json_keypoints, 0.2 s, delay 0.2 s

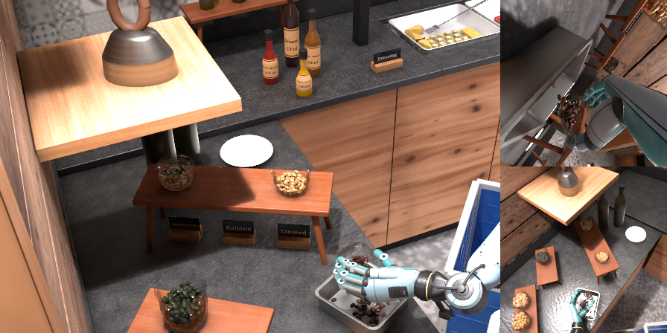R 504 -425 127, -67 -73 -13, 74 -66 -13, 83, tips 18 7 148, 25 109 149, 5 105 149, -15 102 145, -33 104 130. Camera 1592 -116 1275, -71 -37 -60, -42 91 -7
{"arm": {"points": [584.1, -336.7, 142.2, 465.8, -391.0, 133.2, 542.1, -458.3, 119.9], "thumb": [18.2, 6.8, 148.3], "index": [25.2, 109.1, 149.2], "middle": [5.0, 105.4, 149.4], "ring": [-14.6, 101.8, 144.6], "little": [-32.7, 104.0, 130.1]}}

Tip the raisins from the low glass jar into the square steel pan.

{"arm": {"points": [591.7, -329.8, 115.4, 480.9, -389.6, 137.4, 542.1, -447.5, 113.1], "thumb": [18.5, 37.8, 145.3], "index": [24.2, 90.8, 149.3], "middle": [4.8, 93.8, 148.1], "ring": [-14.6, 101.6, 144.6]}}
